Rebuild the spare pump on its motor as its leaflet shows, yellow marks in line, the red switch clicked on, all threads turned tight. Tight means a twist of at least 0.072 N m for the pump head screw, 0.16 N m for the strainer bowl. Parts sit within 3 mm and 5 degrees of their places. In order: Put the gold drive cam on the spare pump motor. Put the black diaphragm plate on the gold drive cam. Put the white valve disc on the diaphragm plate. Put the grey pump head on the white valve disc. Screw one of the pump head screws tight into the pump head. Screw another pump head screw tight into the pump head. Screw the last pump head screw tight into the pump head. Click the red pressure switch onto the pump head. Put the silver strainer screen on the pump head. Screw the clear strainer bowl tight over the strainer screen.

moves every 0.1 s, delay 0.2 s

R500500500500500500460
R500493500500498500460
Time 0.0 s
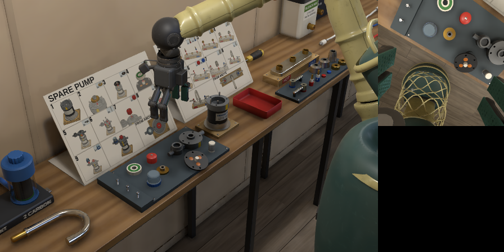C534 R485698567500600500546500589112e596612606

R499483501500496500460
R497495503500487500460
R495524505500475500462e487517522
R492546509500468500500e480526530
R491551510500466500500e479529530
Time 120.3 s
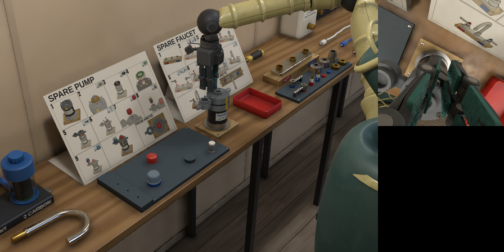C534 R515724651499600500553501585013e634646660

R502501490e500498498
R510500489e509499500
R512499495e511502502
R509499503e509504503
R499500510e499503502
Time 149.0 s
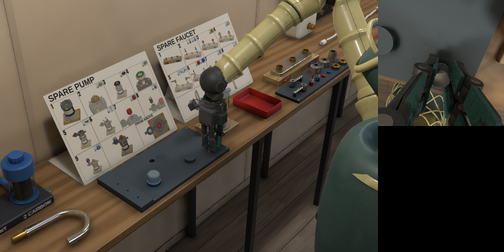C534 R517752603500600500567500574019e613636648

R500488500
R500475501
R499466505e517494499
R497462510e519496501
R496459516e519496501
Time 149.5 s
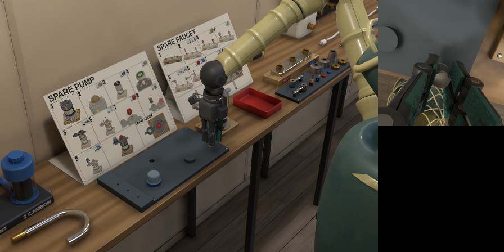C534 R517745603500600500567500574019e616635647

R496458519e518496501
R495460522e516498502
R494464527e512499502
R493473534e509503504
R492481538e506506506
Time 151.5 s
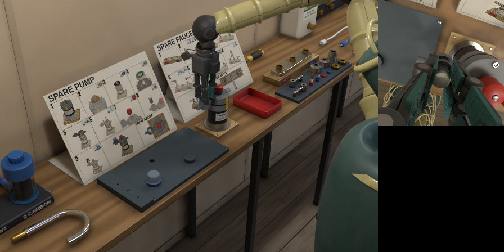C534 R512721630500600500567500574019e627637651

R500500500500500500535
hold
hold
hold
hold
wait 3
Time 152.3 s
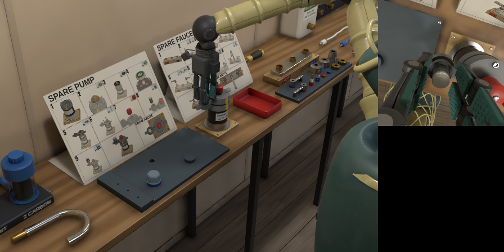C534 R512721630500600500567500574035e627637651

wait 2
R499493499
R499480498500499500500e503497498
R494474489500494500500e497496496
R486480474500485500500e484495493
R477493461500477500500e472496491
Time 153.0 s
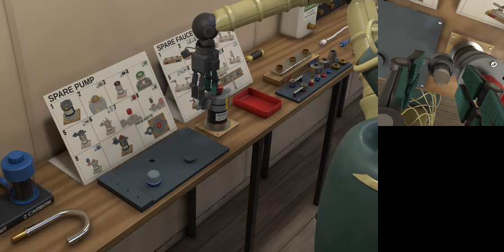C534 R511719630500600500567500574054e628636651

R473502455500473500500e465499491
R474510455500472500500e462502491
R475517456500472500500e460505492
R475522456500473500500e460508492
R475525456500474500500e459510492
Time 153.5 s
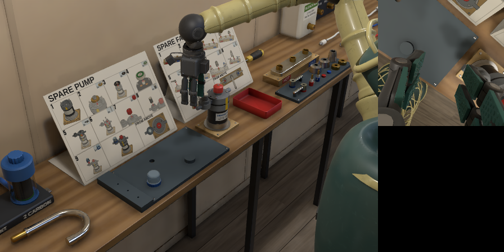C534 R500714610500600500531500595054e613635646

R475525458499475501500e460511491
R475525458499474501500e459513489
R476525458500474500500e459514488
R476526457500474500500e458516486
R475525457499475501500e459516485
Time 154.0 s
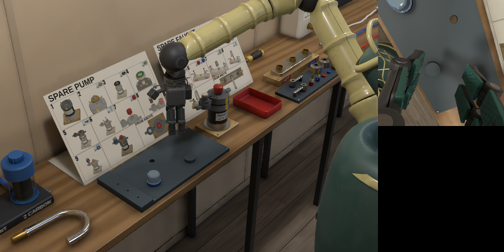C534 R488726590500600500488500599054e591640641

R476525458499475501500e460518484
R479523464500477501500e465517485
R484521472500483501500e473515488
R490514482500489501500
R496506493
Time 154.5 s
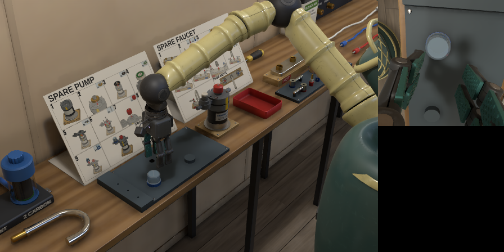C534 R475739567501600500443500582054e569648632

R499501498499499500500
hold
hold
R501509500
R501518499
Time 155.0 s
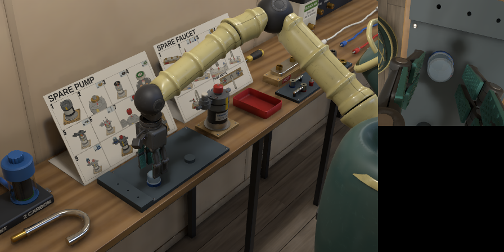C534 R471744560500600500432500574054e564651630

R500520499
R500517500
R500510500
hold
hold
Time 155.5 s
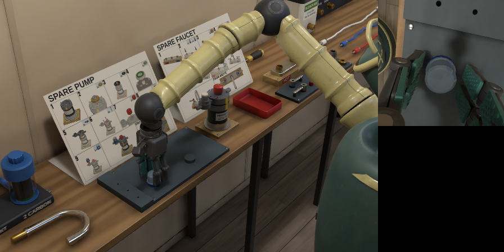C534 R471751560500600500432500574054e562653630

hold
R501499500500500500482
Re500502502
R500500500
hold
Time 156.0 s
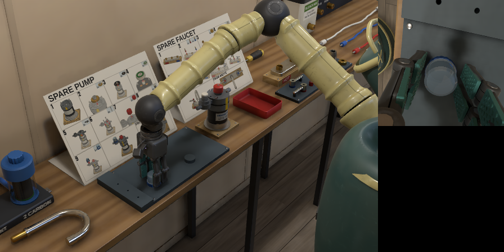C534 R472752560500600500432500574040e562654630

hold
R500500499500500500496
hold
hold
R501486501500499500500
R503473505500495500500e512492505
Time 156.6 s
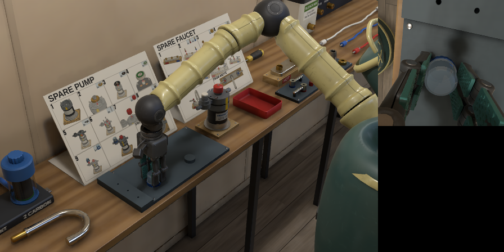C534 R472752560500600500432500574038e562654630

R511467518500485500500e522496518
R518470532501474500500e530502529
R522473540500467500500e535506535
R524474541500465499500e536509535
R524474541501464499500e537510533
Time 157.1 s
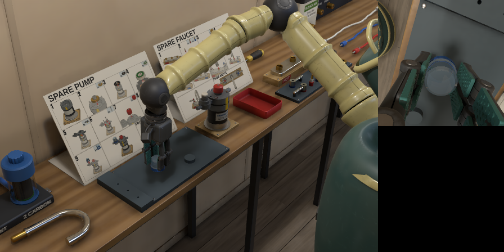C534 R476740568500600500418500557038e571652637

R524475542501464500500e537511531
R525475542500465499500e537511528
R525475542501464499500e536512526
R524475542501464499500e535512523
R523475542501465499500e534512521
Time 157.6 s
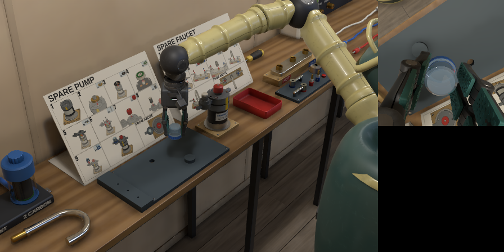C534 R489726590499600499400499494038e591658655

R524475542501465499500e534513519
R525477542501464499500e534514518
R525483544500462499500e533516517
R524489544500463499500e532518516
R520497536501470499500e527518514
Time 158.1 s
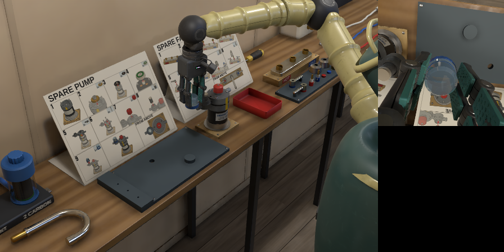C534 R501714611500600500422500438038e611665667

R515503525501478500500
R508504513501487499500
R502501504
hold
hold
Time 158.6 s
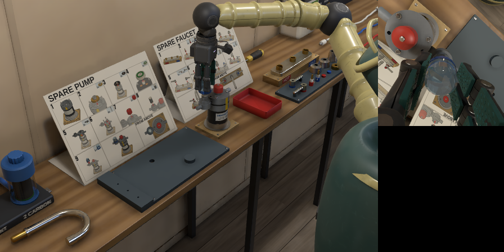C534 R512711630500600500467500406038e623673673

R500504498
R500508498
R499511498
R499512499
R500513499
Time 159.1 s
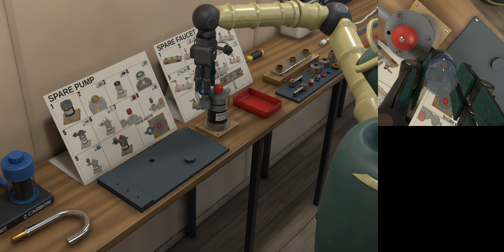C534 R512712630501600500467500406038e623673673

R500513499
R500510500500500501500
R500507500
hold
R500501499
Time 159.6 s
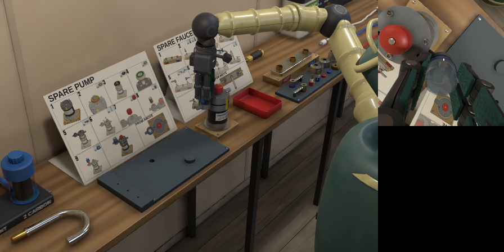C534 R511719630500600500467500406038e623675674

hold
hold
R500501499500514500500e500501500
R500501499500529500500
R500501499500540500500
R500501499500547500500e501491497
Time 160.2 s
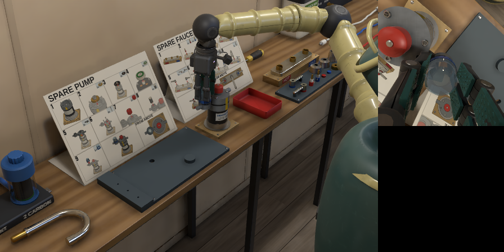C534 R511720630500600500459500409038e623676674

R500501499499550500500
R500501499499551500500e502492497
R500501499500551500500
R499501499500551500500e502490496
R499501499500551501500
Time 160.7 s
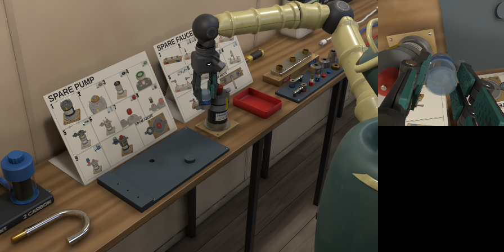C534 R511720630500600500407500462038e624671672

R499501499500551501500e502490496
R499501499500551500500
R499501499500551500500
R499501499500550501500e502490495
R499501499500550501500
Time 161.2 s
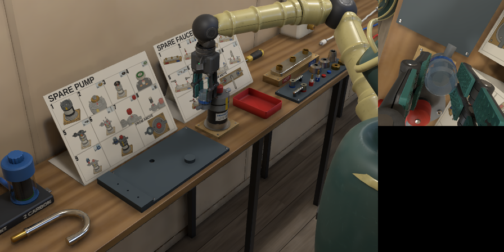C534 R511720630500600500416500554038e625664670

R499501499500551500500
R499501499500551500500e501486493
R499501499500550500500
R499501499500550501500e501486492
R499501499500551501500
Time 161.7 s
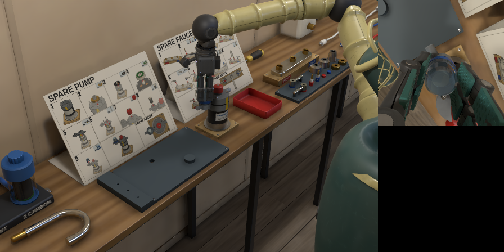C534 R512720630500600500506500600038e627657666

R499501499499551500500e501485490
R499501499499551500500
R499501499500550501500e501484489
R499501499500550501500
R499501499500551500500e500482487
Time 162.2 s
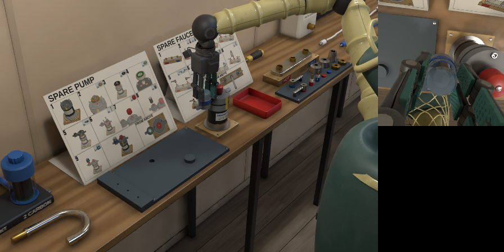C534 R511720630500600500579500561038e627648660

R499502499500551500500
R499502499500550501500e499480483
R499502499500550500500
R499502499500551500500e497478480
R499502499500551500500
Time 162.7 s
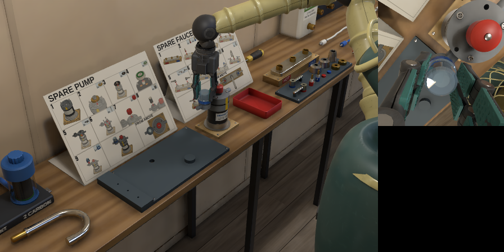C534 R512721630500600500592500461038e627638652

R499502499500549500500e496476476
R499502498500537500500e494475472
R500502498500525499500e488464456
R500502498500519499500e482457440
R500502497501518499500e478459435
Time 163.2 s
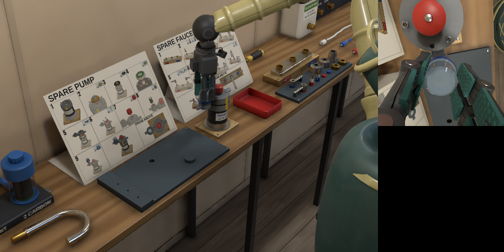C534 R512721630500600500529500404038e626625640

R500502498501518499500e475466434
R500502498501519499500e472471433
R500502498501521499500e467476428
R500502497501523499500e463482426
R501502497501524498500e460489426
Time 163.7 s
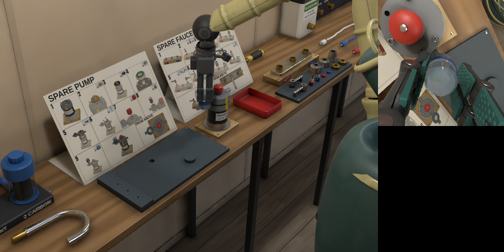C534 R511721630499600499493499400038e615606608

R501502498501524498500e457496427
R501502498501524498500e454503426
R501502497501522499500e456508434
R501502497501512499500e473507460
hold
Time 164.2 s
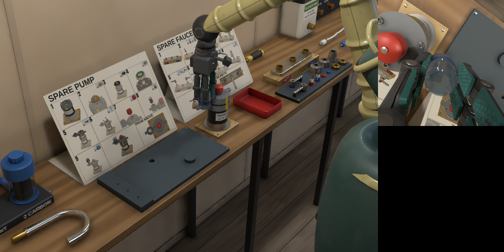C534 R511721631499600499450499413038e595601571

R501501498
hold
R501501498500500499512
hold
hold
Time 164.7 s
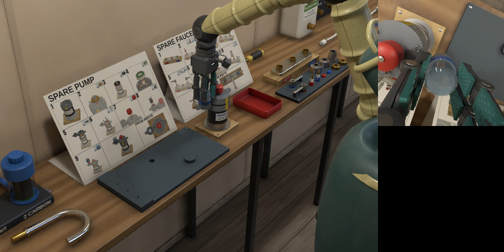C534 R511721630499600500441500420038e589602561

hold
hold
hold
R500500499500495500500e498501499
R500500499500482500500e499501500
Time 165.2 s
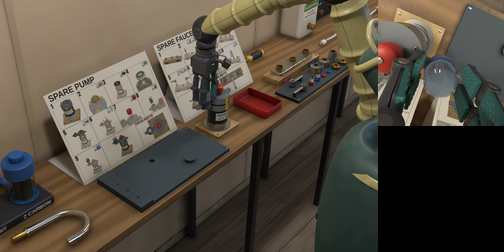C534 R511721630500600500440500420051e589603560

R500500499500468500500
R500500500499456500500
R500500501499450500500
R500500501500446500500e528496545
R499499500500446500500
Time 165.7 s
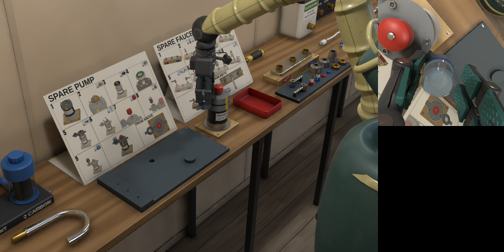C534 R512721630500600500490500401051e592601566

R499499500500447501500e527502548
R499500500500446501500
R500500500499446500500e525508549
R500500499500446500500
R500500500500447500500e522514548
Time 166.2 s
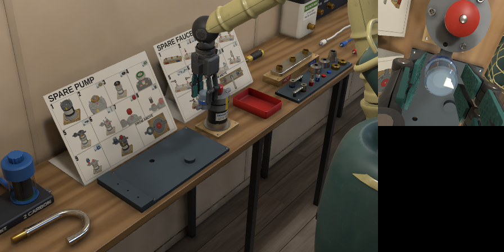C534 R511721630500600500580500440051e607601591

R500500499500447500500
R499500500500447500500e518520547
R499500500500447500500
R500500500499447500500
R500500499500446500500e512526541
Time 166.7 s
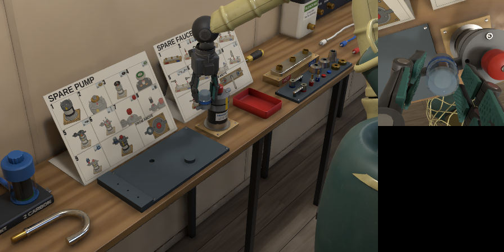C534 R511721630500600501596500526051e618609616

R500500499500447500500
R500500500500446500500e509527536
R500500500500447500500
R500500500500447500500e505528530
R500500499500447500500
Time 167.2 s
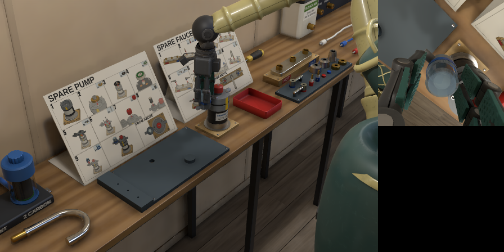C534 R511721630500600500518500598051e625623638

R500500499500446500500e503527525
R500500499500446500500
R500500500500446500500e501525521
R500500500500447500500
R500500500500447500500e500522517
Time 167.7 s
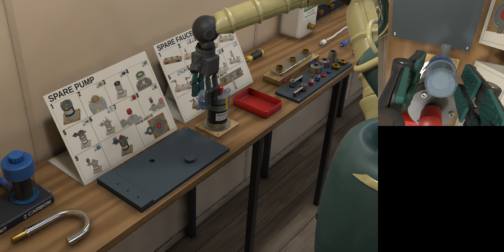C534 R511721630500600500426500567051e627637652

R500500499501447500500
R500500500501447500500e499521515
R500500500500446500500
R500500500500446499500
R500500499500447500500e498518510
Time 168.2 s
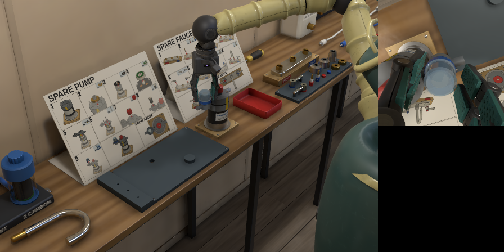C534 R511721630500600500404500473051e627649661

R500500499500451500500
R500500500500459500500
R500500500500471500500e498509505
R500500499500485500500
hold
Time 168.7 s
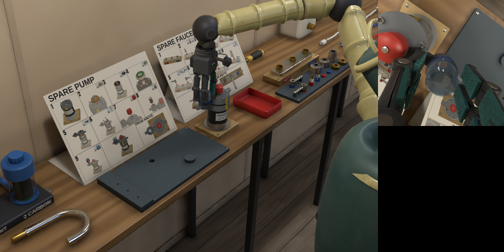C534 R511721630500600500460500408051e627657666

hold
hold
R499499499500500500484
hold
hold
hold
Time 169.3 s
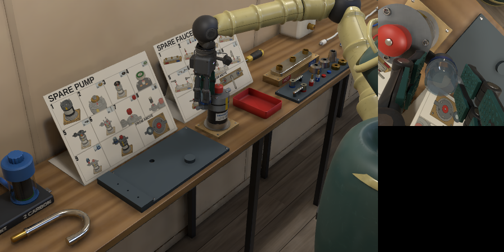C534 R511721630500600500467500405047e627659667

hold
R500500500500500500494
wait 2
R500500499500514500500
R500500499500530500500
R500500499500541500500e501489494
R500500499500547500500
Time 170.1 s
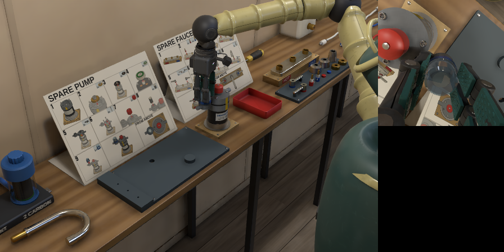C534 R511721630500600500454500411039e627658666

R500500499500549500500
R500500499500550500500e501484490
R500500498500551500500
R499500498500551500500e500483488
R499500498500551500500
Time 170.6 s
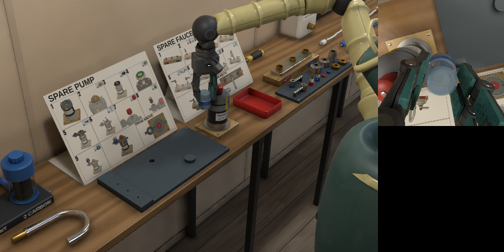C534 R511721630500600500402500481039e627650662

R499500498500551500500
R499500498500550500500e499480485
R499500498500550500500
R498500498500551501500
R498501498500551500500e497478479
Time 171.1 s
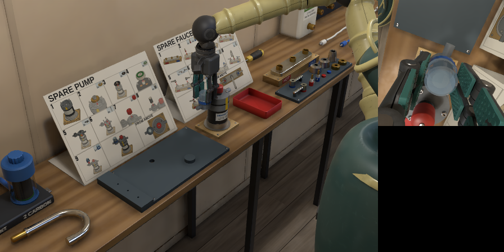C534 R512721630500600500422500563039e627640654

R498501498500551500500
R498501498500550500500
R498501499500550500500e493476473
R498501499500551500500
R498501499500551500500e491476469
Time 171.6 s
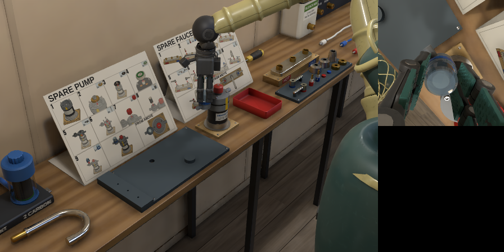C534 R512721630500600500516500599039e626627642

R498501499500551500500
R498501499500551500500e488477464
R498501499500551500500
R498501499500551500500e485479460
R499501499501551500500
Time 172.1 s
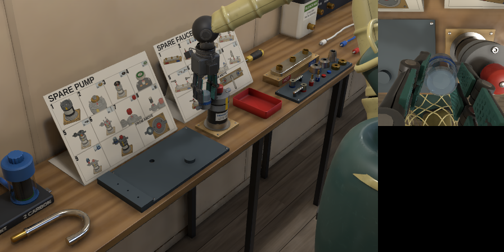C534 R512721630500600500590500543039e621614624

R499501499501551500500e481483456
R499501499501551499500
R500501499501551499500e478487455
R500501499501550499500
R500501499500551499500
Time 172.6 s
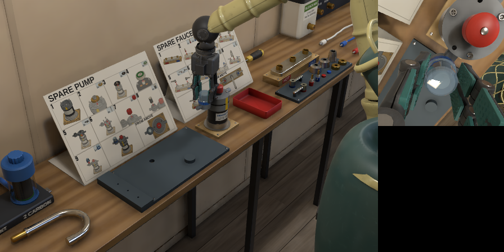C534 R511721630500600500587500450039e612604602

R501501499500551499500e473496453
R501502499500550499500
R501502498500548498500e473502457
R501501498500541498500
R501501498500531499500e477505467
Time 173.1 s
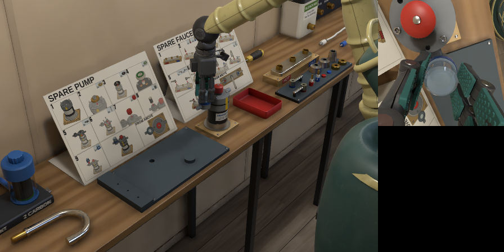C534 R511721630499600500519500402039e599600578

R500501498500519499500
hold
hold
R501501498500507500500
R501501498500512500500
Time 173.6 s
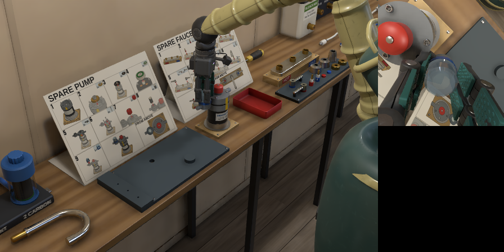C534 R511722630500600500472500404039e590602564

R500501498500509500500
hold
R501501498499501499500
hold
hold
